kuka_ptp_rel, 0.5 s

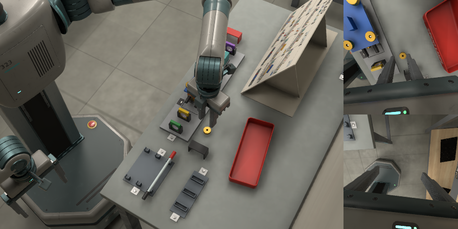R joints 97 50 -81 133 -77 97 -96, 437 -222 1024, 0 0 -100, 0 -100 0, 128. L joints 99 52 -100 107 94 -85 -34, 582 303 947, 0 0 -100, 100 2 0, 34. Torso joints 677. Base. Camera 1054 -260 2198, -39 34 -86, 72 69 -5

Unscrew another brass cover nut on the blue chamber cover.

R: PTP_REL {A1 0.00, A2 0.04, A3 0.02, A4 -0.12, A5 0.03, A6 0.03, A7 -0.14}
L: PTP_REL {A1 1.43, A2 10.06, A3 1.31, A4 7.68, A5 -0.23, A6 -3.11, A7 -59.90}
L: GRIP(37.5)
